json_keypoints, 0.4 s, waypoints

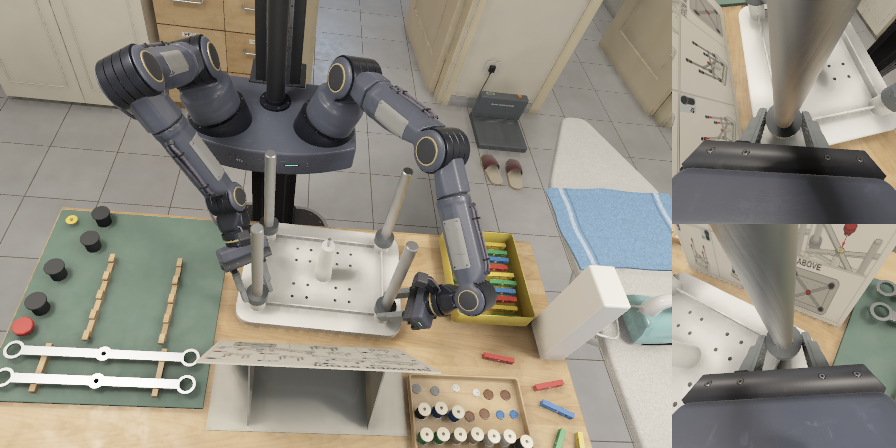R 539 5 75, 61 36 -71, 51 -86 0, 49. L 556 307 75, -23 -67 -70, -95 32 0, 49. Base. Camera 1086 64 1061, -61 10 -79, 0 99 13
{"right": {"points": [465.7, -38.2, 159.5, 521.3, 34.4, 74.5, 556.4, -25.2, 74.6]}, "left": {"points": [583.9, 387.5, 159.7, 523.6, 318.1, 75.2, 589.1, 295.8, 75.1]}, "base": [0.0, 0.0, 0.000]}

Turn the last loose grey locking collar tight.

{"right": {"points": [468.6, -37.2, 160.9, 521.3, 42.2, 75.7, 564.0, -34.9, 75.9]}, "left": {"points": [583.7, 386.1, 158.4, 513.1, 320.8, 74.1, 596.1, 291.0, 73.9]}, "base": [0.0, -0.1, 0.000]}
